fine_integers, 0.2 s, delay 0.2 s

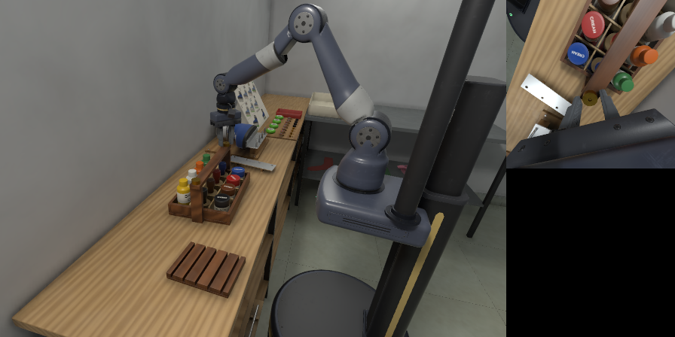R 563 -43 159, -1 0 -100, 55 83 -1, 35. Base. Camera 121 884 564, 29 -84 -45, -93 -35 5
56299,-4289,15909,-9066,-29988,56,3516,0,0,0

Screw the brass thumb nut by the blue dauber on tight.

56247,-4290,15944,-9064,-29980,65,16,-6,-7,1
